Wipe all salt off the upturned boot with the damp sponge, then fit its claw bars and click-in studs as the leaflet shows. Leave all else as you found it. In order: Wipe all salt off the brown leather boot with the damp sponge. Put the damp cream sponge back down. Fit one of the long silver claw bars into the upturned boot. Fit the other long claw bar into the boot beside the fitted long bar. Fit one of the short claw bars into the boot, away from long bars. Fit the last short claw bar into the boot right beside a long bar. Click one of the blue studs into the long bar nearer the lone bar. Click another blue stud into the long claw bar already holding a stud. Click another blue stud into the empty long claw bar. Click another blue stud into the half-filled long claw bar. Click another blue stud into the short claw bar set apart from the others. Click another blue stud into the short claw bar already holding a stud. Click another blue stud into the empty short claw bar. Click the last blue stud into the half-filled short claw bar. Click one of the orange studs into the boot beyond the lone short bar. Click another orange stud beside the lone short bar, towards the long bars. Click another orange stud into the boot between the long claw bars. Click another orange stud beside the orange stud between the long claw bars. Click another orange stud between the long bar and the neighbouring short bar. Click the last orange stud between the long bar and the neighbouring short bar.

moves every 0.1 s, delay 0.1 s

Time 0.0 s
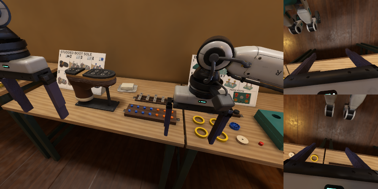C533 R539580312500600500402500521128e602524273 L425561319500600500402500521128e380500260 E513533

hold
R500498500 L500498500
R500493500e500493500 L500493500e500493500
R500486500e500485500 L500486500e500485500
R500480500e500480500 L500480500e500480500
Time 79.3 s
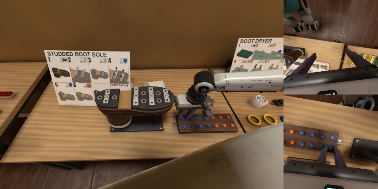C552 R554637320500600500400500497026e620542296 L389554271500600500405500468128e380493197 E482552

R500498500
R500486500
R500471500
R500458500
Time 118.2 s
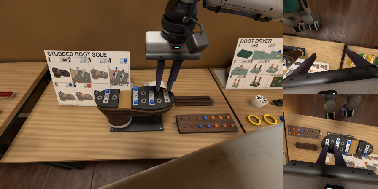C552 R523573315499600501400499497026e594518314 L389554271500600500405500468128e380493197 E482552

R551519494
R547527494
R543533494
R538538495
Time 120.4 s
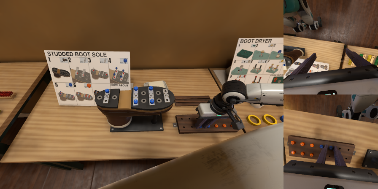C552 R574637310500600500400500497025e632535276 L389554271500600500405500468128e380493197 E482552

hold
hold
hold
R500493500
R500480500
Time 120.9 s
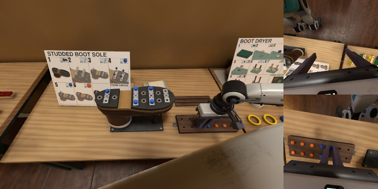C552 R574637310500600500400500497013e632535276 L389554271500600500405500468128e380493197 E482552

R497465500
R494454500
R489449500
R483449501
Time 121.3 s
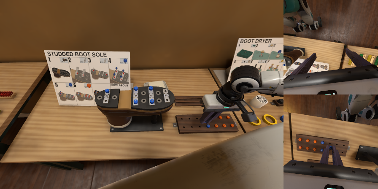C552 R572620310500600500400500497013e634532272 L389554271500600500405500468128e380493197 E482552

R480450501
R479450500
R478451500
R475452501e485491530 Le500500499
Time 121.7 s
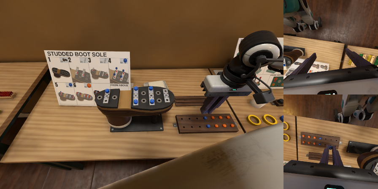C552 R564597310500600500400500497013e632532276 L389554271500600500405500468128e380493197 E482552

R470455501e480486536
R464459501e473482541
R457469500e464483545
R451478501e459482544
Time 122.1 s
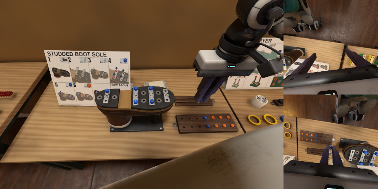C552 R550578310500600500400500497013e624526291 L389554271500600500405500468128e380493197 E482552

R448486501e454485541
R446494501e452488536
R446498501e450491531
R446499502e449490525
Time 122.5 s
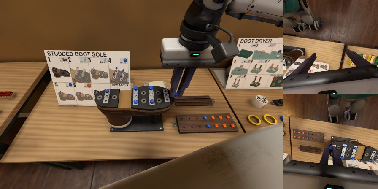C552 R526573310501600500400501497013e603519310 L389554271500600500405500468128e380493197 E482552

R445500502
R445501501
R445501501
R446500502
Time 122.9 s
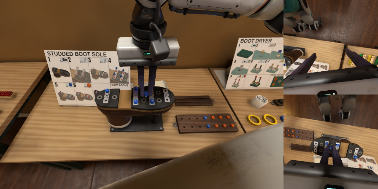C552 R502573310501600499400501497013e579515320 L389554271500600500405500468128e380493197 E482552

R446500502
R446501501
R452502501
R462505502
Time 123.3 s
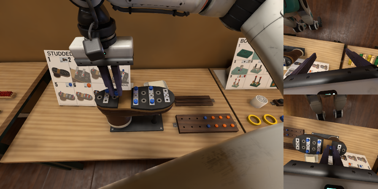C552 R478573310501600499400501497013e554514321 L389554271500600500405500468128e380493197 E482552

R475508502
R488510502
R497508501
R500504501
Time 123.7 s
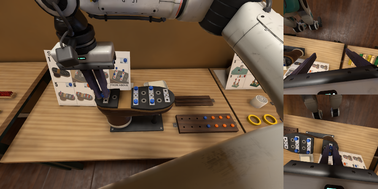C552 R469576310500600500400500497013e543516320 L389554271500600500405500468128e380493197 E482552

hold
hold
hold
R500507501e500499500
R500514502
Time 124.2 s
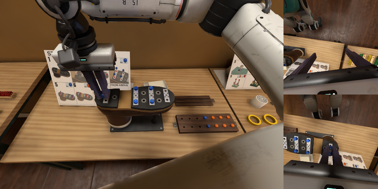C552 R469577311500600500400500497013e543516320 L389554271500600500405500468128e380493197 E482552

R500517501
R500517500
R500514501
R500514501
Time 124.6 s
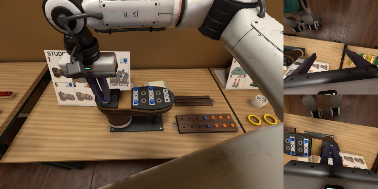C552 R469583311500600500400500497013e544518320 L389554271500600500405500468128e380493197 E482552

R500514501
hold
hold
hold
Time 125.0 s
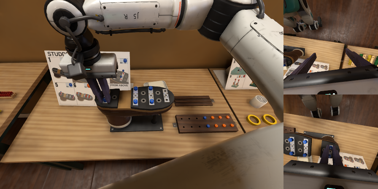C552 R469584311499600500400499497013e543519321 L389554271500600500405500468128e380493197 E482552

R500509501
R500505501
R500502501
R500500501500500500513
hold
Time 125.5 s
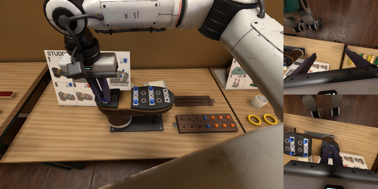C552 R469583311500600500400500497013e544519320 L389554271500600500405500468128e380493197 E482552

hold
hold
hold
hold
hold
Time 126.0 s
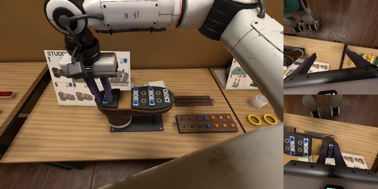C552 R469584311500600500400500497026e544519320 L389554271500600500405500468128e380493197 E482552

hold
R502490500
R507481501
R520484502
R533493503
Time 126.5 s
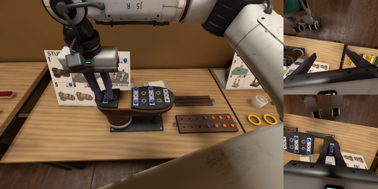C552 R471578312500600500400500497026e545517320 L389554271500600500405500468128e380493197 E482552

R544498504
R551500504
R554501503
R554501504
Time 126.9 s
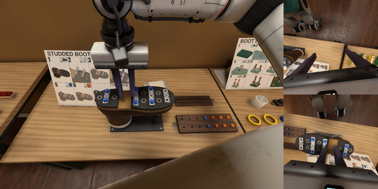C552 R492577313499600500400499497026e564517322 L389554271500600500405500468128e380493197 E482552

R553500504
R554500504e551503485
R554500504e550504481
R553500504e549506477
